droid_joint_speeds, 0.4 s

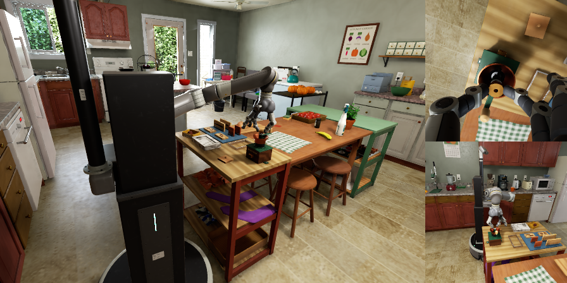R joints 50 86 -108 74 37 139 157, 95 -649 986, 0 0 -100, 91 42 0, 24, tips 0 -25 175, 30 100 175, 0 22 178, -30 95 176. Torso joints 710. Base. Camera -796 77 1362, 83 -40 -38, -42 -91 3

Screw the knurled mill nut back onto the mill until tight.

[-0.03, -0.10, 0.13, 0.01, 0.00, -0.19, -0.41, 0.79, 0.000, -0.030, 0.006, 0.000, 0.000, 0.000, 0.000, 0.040, 0.009, 0.000, 0.000, 0.000, 0.000, 0.000, 0.000, 0.000]
